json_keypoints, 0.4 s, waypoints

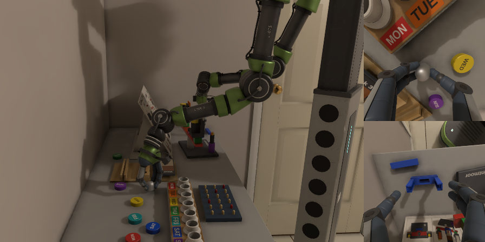R 571 -156 94, 0 0 -100, -67 75 0, 97, tips 0 -58 146, 12 56 147, -12 56 147. L 364 495 31, 0 0 -100, 4 100 0, 17, tips 0 16 143, 12 -17 146, -12 -18 146. Base. Camera -334 1276 578, 56 -78 -28, -81 -59 2
{"right": {"points": [570.8, -155.5, 214.0, 609.4, -199.3, 94.0, 531.8, -112.3, 94.0], "thumb": [0.0, -57.6, 145.6], "index": [11.5, 55.9, 146.6], "middle": [-11.5, 56.3, 146.6]}, "left": {"points": [363.5, 495.0, 150.6, 364.3, 513.6, 30.7, 362.9, 476.7, 30.6], "thumb": [0.0, 16.5, 143.3], "index": [11.5, -17.3, 145.9], "middle": [-11.5, -17.9, 146.3]}, "base": [0.0, 0.0, 0.000]}

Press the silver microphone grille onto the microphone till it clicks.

{"right": {"points": [570.7, -155.8, 214.0, 609.5, -199.7, 94.0, 531.6, -112.3, 94.0], "thumb": [0.0, -57.9, 145.6], "index": [11.5, 56.2, 146.5], "middle": [-11.5, 56.5, 147.0]}, "left": {"points": [365.0, 446.5, 224.3, 366.7, 457.4, 104.3, 363.2, 436.0, 104.3], "thumb": [0.0, -13.1, 127.3], "index": [11.5, 9.7, 133.4], "middle": [-11.5, 10.2, 132.8]}}
